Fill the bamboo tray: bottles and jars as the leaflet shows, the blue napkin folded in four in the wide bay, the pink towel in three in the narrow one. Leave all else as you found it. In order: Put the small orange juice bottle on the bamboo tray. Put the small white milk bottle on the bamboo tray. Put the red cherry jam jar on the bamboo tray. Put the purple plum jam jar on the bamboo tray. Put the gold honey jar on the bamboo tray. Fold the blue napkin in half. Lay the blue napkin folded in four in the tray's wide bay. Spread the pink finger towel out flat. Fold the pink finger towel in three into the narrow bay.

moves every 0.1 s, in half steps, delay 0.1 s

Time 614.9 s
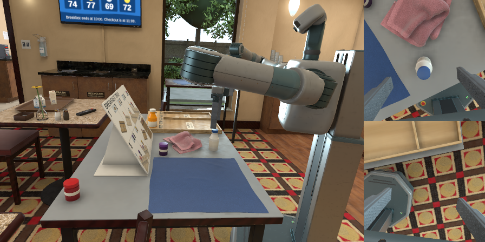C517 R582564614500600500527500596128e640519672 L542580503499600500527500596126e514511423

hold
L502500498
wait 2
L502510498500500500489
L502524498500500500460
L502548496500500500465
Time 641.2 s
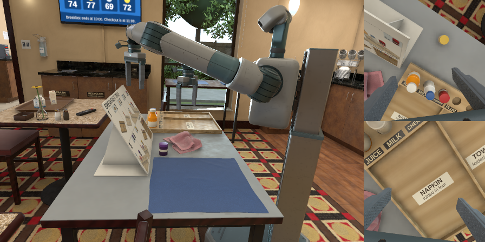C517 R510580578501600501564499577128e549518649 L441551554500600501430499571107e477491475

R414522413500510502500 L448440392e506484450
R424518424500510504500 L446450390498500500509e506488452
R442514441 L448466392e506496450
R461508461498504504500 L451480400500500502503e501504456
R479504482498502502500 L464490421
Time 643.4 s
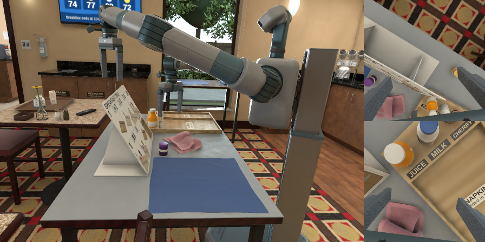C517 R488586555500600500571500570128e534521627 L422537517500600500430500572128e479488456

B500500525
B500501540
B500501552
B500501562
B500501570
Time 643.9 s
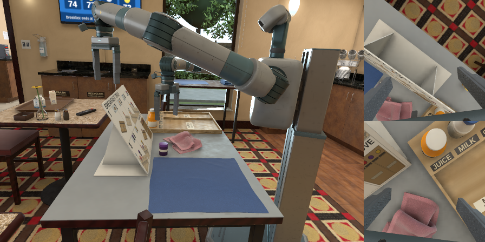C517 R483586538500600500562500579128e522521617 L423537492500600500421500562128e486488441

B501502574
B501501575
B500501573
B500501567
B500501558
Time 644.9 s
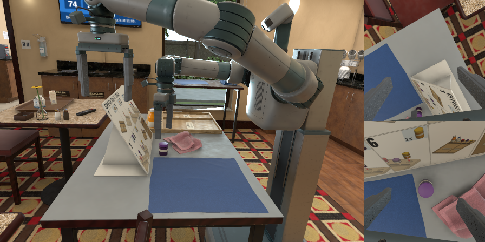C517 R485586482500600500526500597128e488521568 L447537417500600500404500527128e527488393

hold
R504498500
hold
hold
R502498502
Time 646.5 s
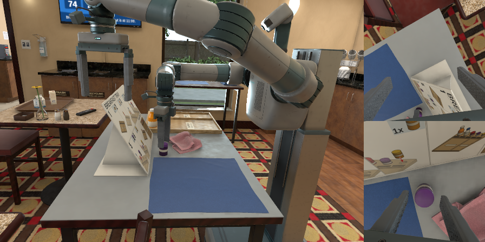C517 R485600484500600500527500596062e488529568 L447537417500600500404500527128e527488393

R502522502
hold
R502502502
hold
R502498502500502500472
hold
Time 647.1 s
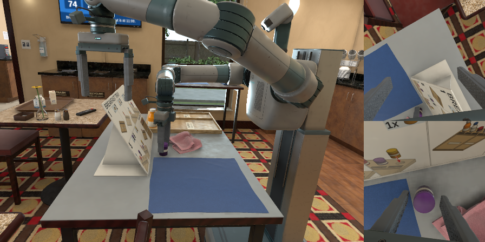C517 R485605484500600500527500596062e488533568 L447537417500600500404500527128e527488393

hold
hold
R502490502
R502478502
R499456512
R496432530
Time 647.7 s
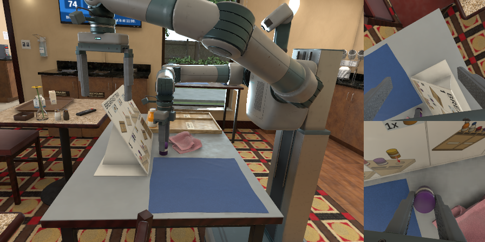C517 R485604484500600500528500596037e488532568 L447537417500600500404500527128e527488393

R492416556
R486412581
R482422603
R481432617
R479440625500500500500
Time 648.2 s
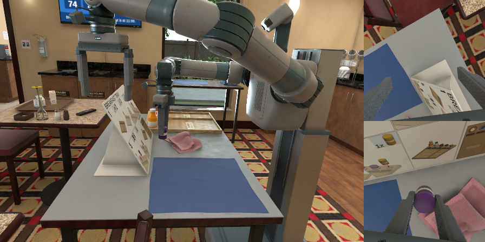C517 R483590494500600500528500596037e489523581 L447537417500600500404500527128e527488393

R478446627
R478448627
R478450627e536474609
R478450627
R478448627
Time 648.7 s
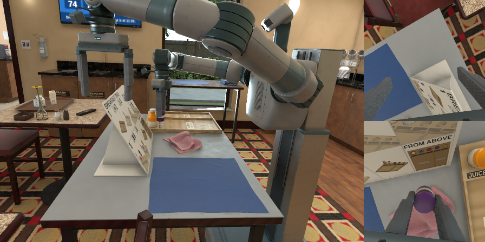C517 R478578520500600499528501596037e494517606 L447537417500600500404500527128e527488393

R478454629
R478464631
R478476633
R476486633
R476494635e558506583
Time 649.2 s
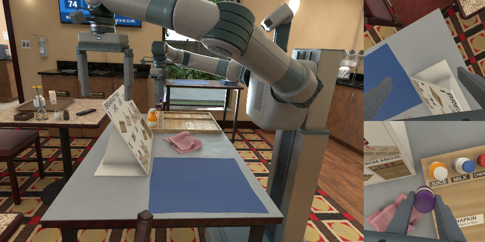C517 R472568551500600499528501596037e505515628 L447537417500600500404500527128e527488393

R476502635
R476508635
R478518633
R478528631
R478540627
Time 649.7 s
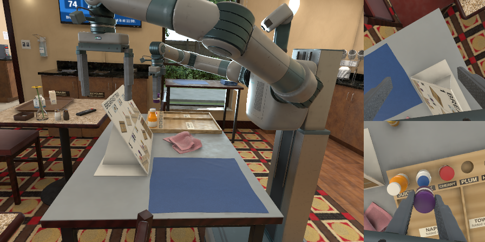C517 R467569580500600499528501596037e518518646 L447537417500600500404500527128e527488393

R479550623
R479558619e543526539
R482568603
R488578579
R494576550
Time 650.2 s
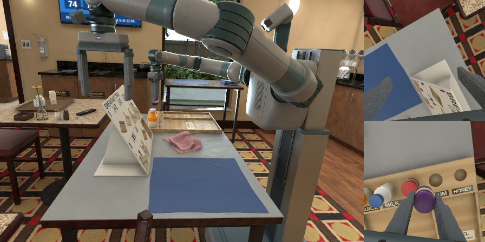C517 R462581606501600499528500596037e530524657 L447536417500600500404500527128e527488393

R496562524
R499540508
hold
hold
hold
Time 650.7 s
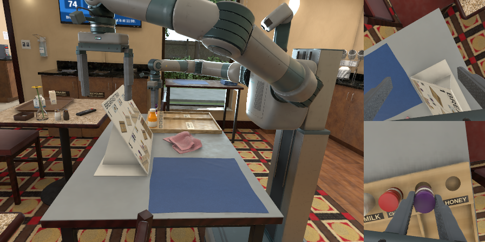C517 R461593613500600500528500596037e532529659 L447537417500600500404500527128e527488393

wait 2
R502496496
R502496494
hold
R500496496
hold
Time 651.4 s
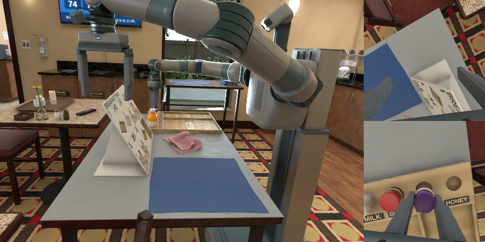C517 R461593612500600500528500596037e532529659 L447537417500600500404500527128e527488393

hold
hold
R502504498
R502514498
R500524500
R500528500
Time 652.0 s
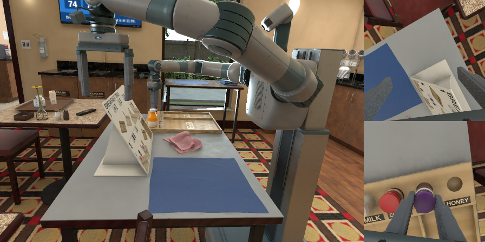C517 R460595612500600500528500596037e532529659 L447537417500600500404500527128e527488393

R500530500
R502528498
R502524498
R502520498
hold
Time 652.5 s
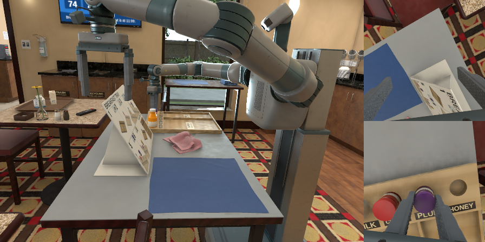C517 R460601612500600500528500596037e532532658 L447537417500600500404500527128e527488393

hold
R502498500
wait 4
R502498500
hold
hold
R502498500500500500511
hold
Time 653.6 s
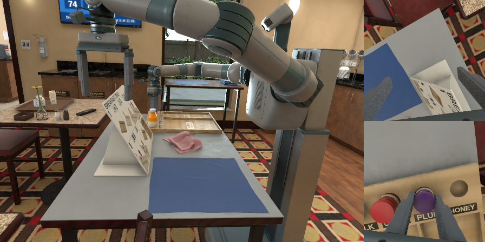C517 R460603612500600500528500596037e532532658 L447537417500600500404500527128e527488393

hold
R502498498
R502492498
R502482498
R500458496
R497432492
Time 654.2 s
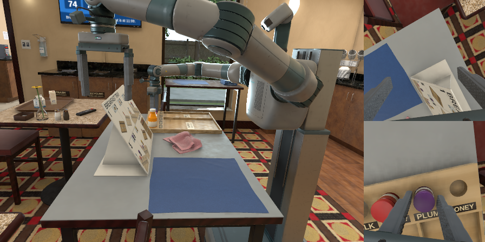C517 R460601612500600500528500596048e532532658 L447537417500600500404500527128e527488393

R482424475500500500513e470468478 Le493502508
R460438447
R438464419500498500513
R425486402
R421498398502500500513
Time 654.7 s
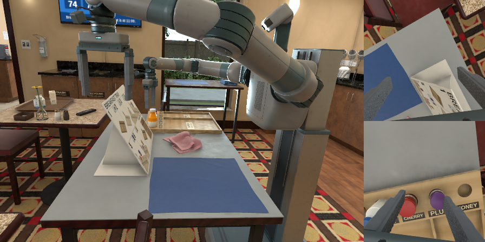C517 R452590603500600499528501596074e525527653 L447536417500600500404500527128e527488393

R421506398
R423508398500500502514
R423508398
R421508400500498502513
R421508400
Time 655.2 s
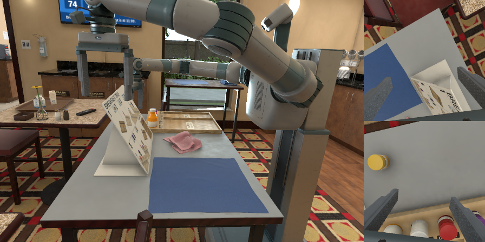C517 R437591583501600500528500596101e507527632 L447537417500600500404500527128e527488393

R425508402500500502510
R431508409
R443506426500500502504
R460504447
R476502470
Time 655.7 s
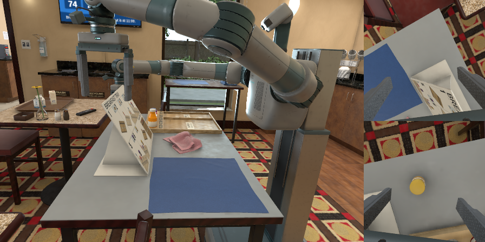C517 R420593562501600500527500596128e494528607 L447537417500600500404500527128e527488393

hold
hold
hold
hold
R502510500500500500466
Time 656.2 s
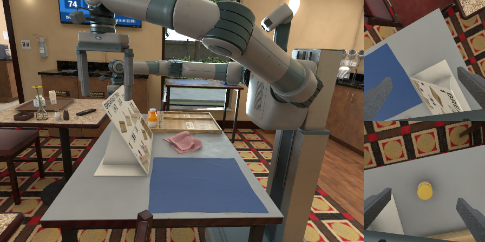C517 R417594559500600500527500596128e492528601 L447537417500600500404500527128e527488393

R500522502500500500460
R500542502500500500460
R500552504500500502471
R502552502
R502540502
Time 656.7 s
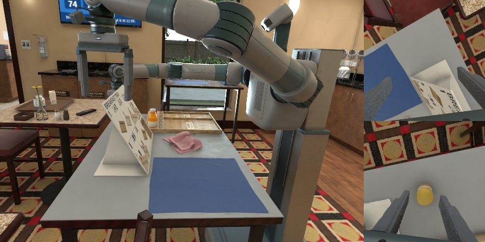C517 R417601559500600500527500596059e492531600 L447537417500600500404500527128e527488393

R502522500500500500500
R502510500
hold
hold
R504498502500500500471
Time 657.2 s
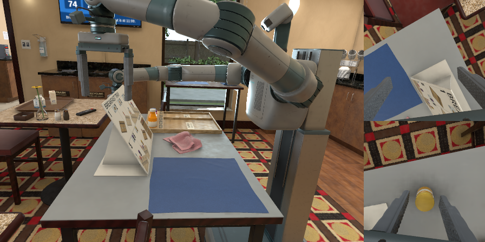C517 R417605559500600500527500596059e492534600 L447537417500600500404500527128e527488393

hold
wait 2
R502496500
R502486500
R506472504
R516454523
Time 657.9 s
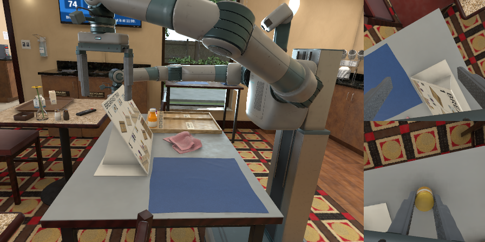C517 R417605559500600500527500596033e492534600 L447537417500600500404500527128e527488393

R530444548
R546446578
R559454599
R566462609
R568464611
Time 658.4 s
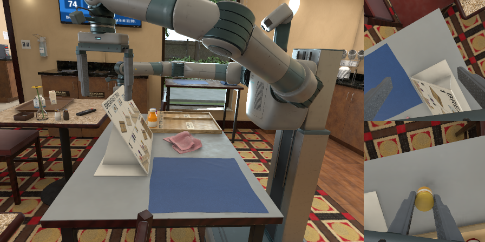C517 R423596570499600500527500596033e497529615 L447537417500600500404500527128e527488393

R568464609e559480599
R568466609
R568466609
R570466612
R570470612
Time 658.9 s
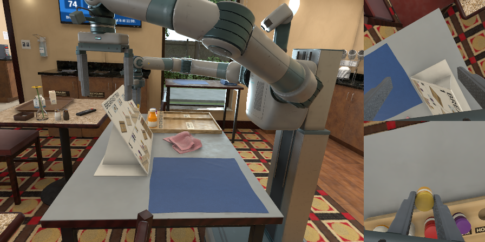C517 R437588594500600500527500596033e511526638 L447537417500600500404500527128e527488393

R568476611
R568486611
R568500609
R561524597
R548544578
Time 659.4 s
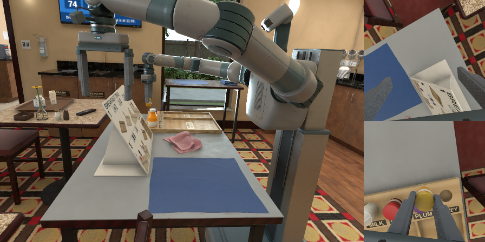C517 R452584619500600500527500596033e529525656 L447537417500600500404500527128e527488393

R532548553
R520540530
R511522513
hold
hold
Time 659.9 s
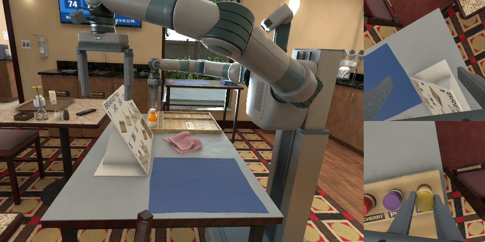C517 R459593630500600500527500596033e538529662 L447537418500600500404500527128e527488393

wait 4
R500496496
hold
hold
hold
R502504500
R502512500
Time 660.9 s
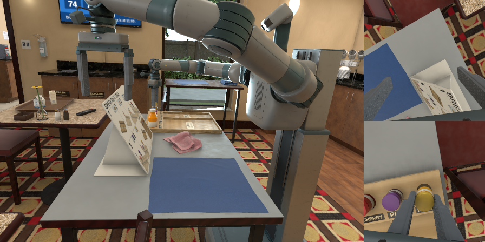C517 R459594630500600500527500596033e538529662 L447537417500600500404500527128e527488393

R502522500
R502528498
R502530498
R502530498
R502524498
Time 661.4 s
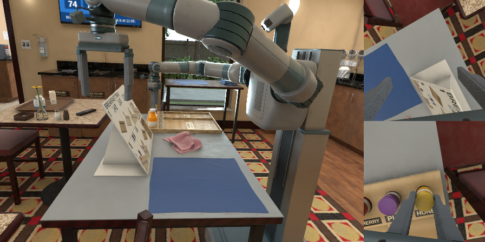C517 R459599630500600500527500596033e538531662 L447537417500600500404500527128e527488393

R502520498
hold
R502504498
hold
hold
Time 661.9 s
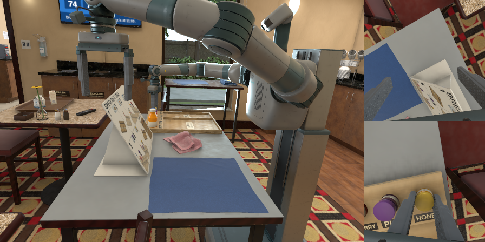C517 R458603630500600500527500596033e538532662 L447537417500600500404500527128e527488393

R502498498500500500511 L504498500500506500500
R502496498 L506498504500516500500
R502484498 L507500511500534500500
R502468498e494484498 L509500515500550500500
R505442490500504500500 L511500519500562500500
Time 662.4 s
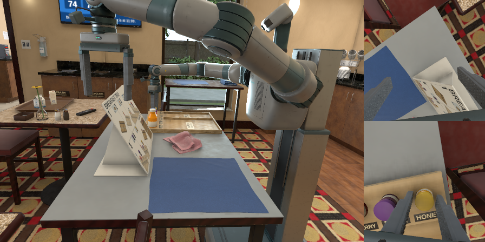C517 R459603630500600500527500596044e538532662 L447537418500600500406500535128e527488393

R510420477500510500509 L512498521500570500500
R520414445500524500500 L514498525500576500500
R528422416500536500508 L514498525500578500500e494504504
R534438392500548500500 L512500525500578500500e496504504
R537446382500552500508 L512500523500578500500e494504506
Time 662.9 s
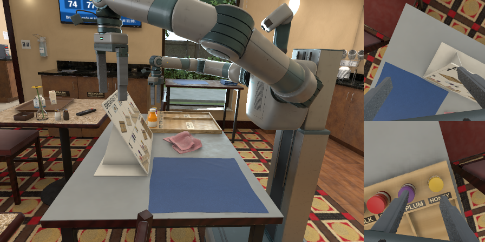C517 R462587620500600500541500591061e537527662 L450537424500600499441500581128e526490392

R539454379500554500500 L512500525500578500500e494508506
R539456377500554500508 L512498525500578500500e492508505
R540462375500556498500 L514498525502576500500e490508505
R540466375498556498508 L514498525500576498500e494510506
R542474373498556498500 L514500525500576500500e491508507
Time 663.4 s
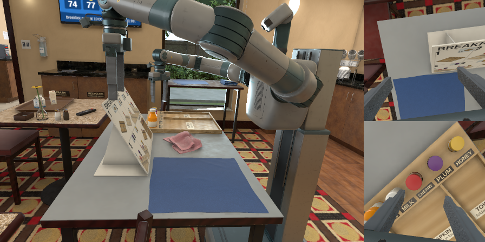C517 R469577594500600501574500567085e529522656 L452537430500600500495500600128e526490392

R542478373498556500509 L512498525500578500500e491504509
R542484373498558500500 L512498525500578500500
R542490371498558500508 L512498525500578500500
R542496371498558500500 L514500525500578500500
R542498371500558500508e434480415 L512500525500578500500
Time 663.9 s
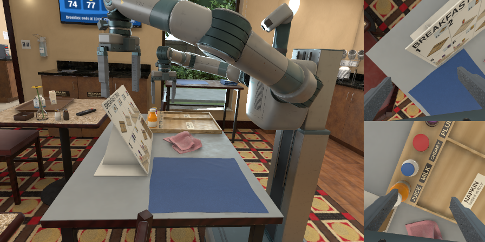C517 R478574567500600500595500531102e517518644 L454537435500600500552501586128e525491393

R542500371500558500500e437480411 L512498525500578500500
R542500371498558500509e439478403 L512498525500576500500e491502511
R542504371498558500500 L514498525500576500500e497488512
R542508375498558500506 L514498527500578500500e497486512
R539508381498554500500 L514496527500578500500e495492512
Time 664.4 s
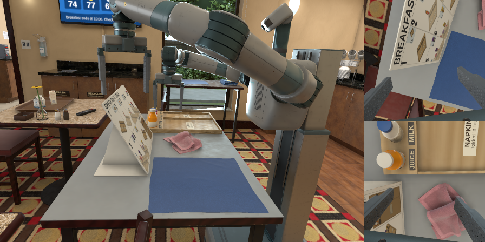C517 R486575539500600501599500488125e503514624 L456537440500600500590500543128e524492394

R536508394498548500503 L512498527500576500500e489504511
R526506418498536500500 L512500525500572500500e487508511
R518504445498526500500 L510500523500566500500e489508509
R510502473 L509498519500550500500
L507496515500534500500
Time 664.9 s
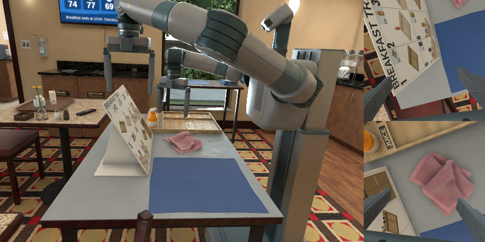C517 R492576520500600500591500459128e495511605 L458537446500600500599500490128e523491395

R504498498
R502498500500500500500
L504498500500502500500
hold
hold
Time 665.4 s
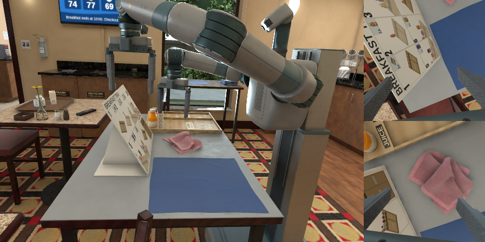C517 R492577519500600500591500458128e494511604 L459537447500600500598500479128e523492396

L502498502
hold
R502498502
R502500504 L500500500
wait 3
B500500501
B498499508
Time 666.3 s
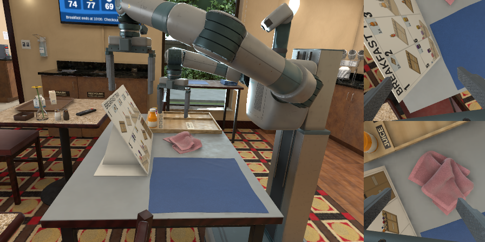C517 R492577519500600500591500458128e495511604 L458537447500600500598500479128e523492396

B495497521
B491494536
R506496498 B487491549
B484489560
B482488569
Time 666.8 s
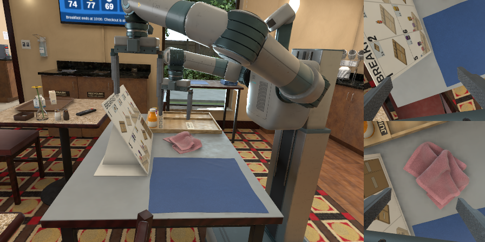C517 R495577510500600500594500467128e490511594 L468537434500600500599500488128e538492390

B482487574
L502498500 B482486575
B482487573
B483488567
B485490559
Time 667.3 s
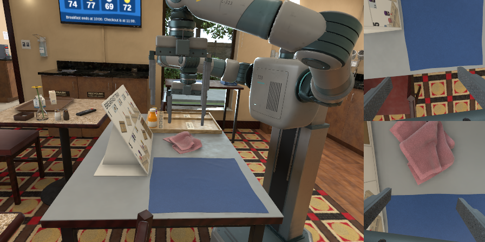C517 R509577486500600500600500492128e481511566 L503537406500600500599500515128e581492381

B488492547
B492495534
B496497518
hold
hold
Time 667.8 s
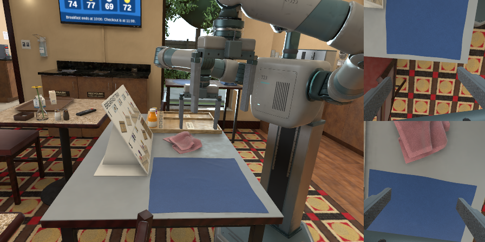C517 R520577474500600500600500508128e480511549 L526537394500600500595500530128e607492381

hold
hold
hold
R502508502500500500492 L502510502500502500496
R498522502500500500468 L500526502500502500484
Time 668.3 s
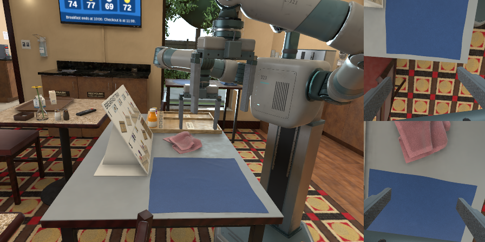C517 R520577474500600500600500508128e480511549 L526537394500600500596500530128e607492381

R496546502 L498556504500506500500
R494568502500502500467 L496580504500508500485
R492592501 L496604504500510500500e495556484
R490604501500502500474 L494618504500512500484e495560484
R492604501 L494626506500512500500e495562486
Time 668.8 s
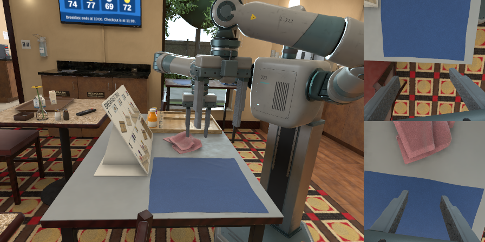C517 R519587474500600500600500507063e479518549 L525550394500600500597500525097e607499379

R494594504498500502496 L494628506500514500485
R496576504 L496628506500514502500
R498560502 L496628506500514502485
R500544502500500500500 L496628504500512502500
R500532502 L494628506500512500488e486568499
